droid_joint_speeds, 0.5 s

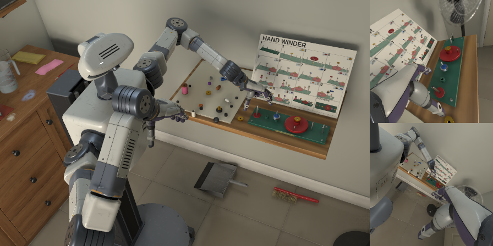R joints -67 130 126 118 -49 89 -172, 299 -118 458, -1 0 -100, 18 98 0, 96, tips 15 -12 123, 21 106 124, 4 106 125, -13 107 122, -28 104 102. L joints 98 98 -116 122 42 -52 80, 448 473 73, 13 -12 -99, -83 -56 -4, 96, tips 15 12 123, 23 -105 124, 6 -106 126, -10 -40 66, -21 -39 60. Torso joints 695. Base. Camera 680 -744 1186, -32 64 -70, 93 36 -9

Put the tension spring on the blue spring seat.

[0.00, 0.00, 0.00, 0.00, 0.00, 0.00, 0.00, 0.00, 0.000, 0.000, 0.000, 0.000, 0.000, 0.000, 0.000, 0.000, 0.000, 0.000, 0.000, 0.000, 0.000, 0.000, 0.000, 0.04, 0.04, 0.07, 0.04, 0.10, -0.08, -0.09, 0.00, 0.000, 0.000, 0.000, 0.000, 0.000, 0.000, 0.000, 0.000, 0.000, 0.000, 0.000, 0.000, 0.000, 0.000, 0.000, 0.000, 0.000, 0.000, 0.000]
